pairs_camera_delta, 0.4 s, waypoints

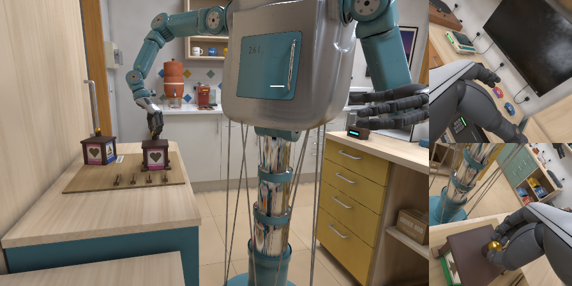R -241 -47 1033, -1 97 25, 71 18 -68, 16, tips 15 30 124, 24 61 125, 6 62 125. L 255 -63 445, -91 4 40, 36 -39 85, 96, tips 15 12 123, 21 -106 124, 4 -106 125. Base. Camera 375, 1 -97 -25

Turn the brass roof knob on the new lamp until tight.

R: position x=-2 y=+2 z=+0 rotation rx=-0.1 ry=+7.9 rz=+2.3 grip=-15 thumb thumb_x=+1 thumb_y=+11 thumb_z=-3 index index_x=-1 index_y=-6 index_z=-2 middle middle_x=+0 middle_y=-5 middle_z=-1 | L: position x=-1 y=+0 z=+0
